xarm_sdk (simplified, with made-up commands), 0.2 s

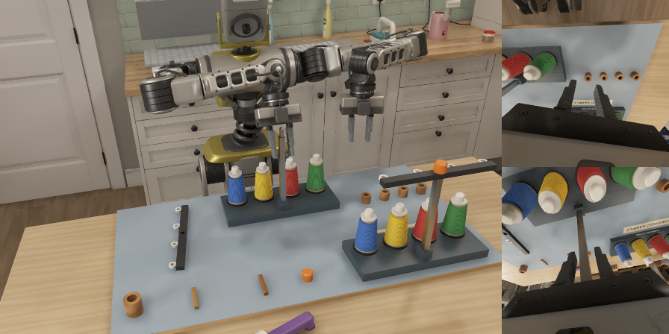R 393 19 1093, 42 1 -91, 0 100 1, 34. L 332 260 1074, 10 -2 -99, 25 97 0, 34. Base. Camera 1401 -266 1652, -85 17 -50, 22 98 -4
right.set_servo_cartesian([392.8, 19.1, 1092.5, 179.7, 25.1, 179.9])
right.set_gripper_position(260)
left.set_servo_cartesian([331.8, 259.9, 1073.9, 179.9, 5.8, 165.3])
left.set_gripper_position(262)
base.move(0.0, 0.0, 0.0)

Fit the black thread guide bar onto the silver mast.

right.set_servo_cartesian([392.9, 19.0, 1092.7, 179.6, 25.0, 179.8])
left.set_servo_cartesian([332.0, 259.8, 1074.1, 179.9, 5.8, 165.3])
